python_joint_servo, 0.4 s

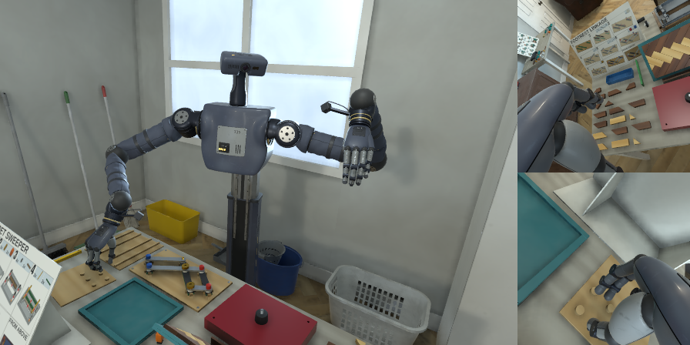R joints 35 58 -64 103 23 -55 66, 519 -304 66, 0 0 -100, 99 -14 0, 31, tips 15 24 125, 24 70 126, 6 70 126, -10 40 66, -21 39 59. L joints 8 78 34 116 83 -99 19, 408 454 470, 0 0 -100, -100 0 0, 96, tips 15 12 123, 21 -106 124, 4 -106 125, -13 -107 122, -28 -104 102. Torso joints 784. Base. Camera 1260 415 718, -92 -24 -30, -27 96 6
right.servo_j([0.605, 1.007, -1.112, 1.803, 0.405, -0.964, 1.160])
right.gripper.move(0.031)
right.move_thumb(0.015, 0.024, 0.125)
right.move_index(0.024, 0.070, 0.126)
right.move_middle(0.006, 0.070, 0.126)
right.move_ring(-0.010, 0.040, 0.066)
right.move_little(-0.021, 0.039, 0.059)
left.servo_j([0.147, 1.364, 0.596, 2.022, 1.445, -1.728, 0.333])
left.gripper.move(0.096)
left.move_thumb(0.015, 0.012, 0.123)
left.move_index(0.021, -0.106, 0.124)
left.move_middle(0.004, -0.106, 0.125)
left.move_ring(-0.013, -0.107, 0.122)
left.move_little(-0.028, -0.104, 0.102)
torso.move(0.784)
base.move(0.000, 0.000, 0.000)

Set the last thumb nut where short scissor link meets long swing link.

right.servo_j([0.693, 1.055, -1.125, 1.550, 0.612, -0.765, 0.966])
right.move_little(-0.022, 0.040, 0.059)
